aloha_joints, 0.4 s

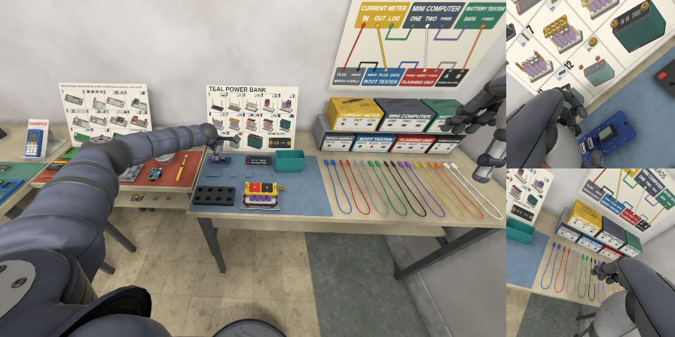R joints 113 53 -69 120 -93 102 -114, 445 -192 440, 0 0 -100, 100 0 0, 96, tips 15 -12 123, 21 106 124, 4 106 125, -13 107 122, -28 104 102. L joints 73 45 -94 62 53 -46 52, 692 397 35, -2 7 -100, -96 -28 0, 32, tips 16 -15 108, 15 -80 110, 6 -43 74, -10 -40 66, -21 -39 60. Torso joints 760. Base. Camera 126 28 620, 66 24 -71, 34 -94 0
[1.279, 0.779, -1.638, 1.088, 0.926, -0.801, 0.908, 0.33, 0.016, -0.015, 0.108, 0.015, -0.080, 0.110, 0.006, -0.043, 0.074, -0.010, -0.040, 0.066, -0.021, -0.039, 0.060, 1.970, 0.919, -1.211, 2.100, -1.619, 1.786, -1.992, 1.00, 0.015, -0.012, 0.123, 0.021, 0.106, 0.124, 0.004, 0.106, 0.125, -0.013, 0.107, 0.122, -0.028, 0.104, 0.102, 0.760, 0.000, 0.000, 0.000]

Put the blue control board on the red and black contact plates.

[1.254, 0.772, -1.635, 1.070, 0.918, -0.773, 0.916, 0.33, 0.016, -0.014, 0.108, 0.015, -0.079, 0.109, 0.006, -0.044, 0.073, -0.010, -0.040, 0.066, -0.021, -0.039, 0.059, 1.970, 0.919, -1.211, 2.100, -1.619, 1.785, -1.993, 1.00, 0.015, -0.012, 0.123, 0.021, 0.106, 0.124, 0.004, 0.106, 0.125, -0.013, 0.107, 0.122, -0.028, 0.104, 0.102, 0.760, 0.000, 0.000, 0.000]
